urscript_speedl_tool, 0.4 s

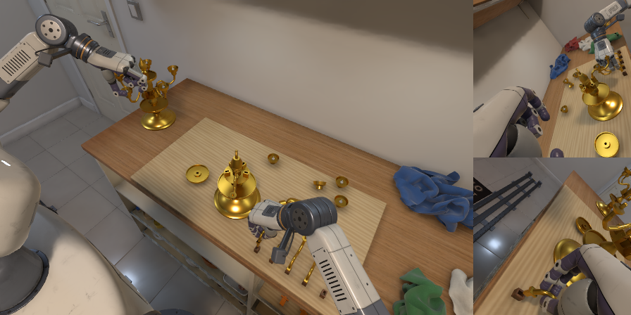R 61 661 323, 3 100 4, -81 0 59, 4, tips 15 36 124, 24 55 125, 6 55 125, -10 41 57, -22 41 51. L -284 407 610, 29 96 -5, -94 30 15, 25, tips 17 -19 106, 17 -74 107, 6 -44 74, -10 -40 66, -21 -39 60. Base. Camera 1603, -1 74 67, 100 1 0

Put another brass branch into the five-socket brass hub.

speedl(in_tool([-0.167, 0.083, -0.120, -0.05, -0.07, 0.07]), a=5) # right
rq_move(255) # right
set_thumb([0.000, 0.000, 0.000]) # right
set_index([0.000, 0.000, 0.000]) # right
set_middle([0.000, 0.000, 0.000]) # right
set_ring([0.000, 0.000, 0.000]) # right
set_little([0.000, 0.000, 0.000]) # right
speedl(in_tool([0.000, 0.000, 0.000, 0.00, 0.00, 0.00]), a=5) # left
rq_move(189) # left
set_thumb([0.000, 0.000, 0.000]) # left
set_index([0.000, 0.000, 0.000]) # left
set_middle([0.000, 0.000, 0.000]) # left
set_ring([0.000, 0.000, 0.000]) # left
set_little([0.000, 0.000, 0.000]) # left
set_base([0.000, 0.000, 0.000])
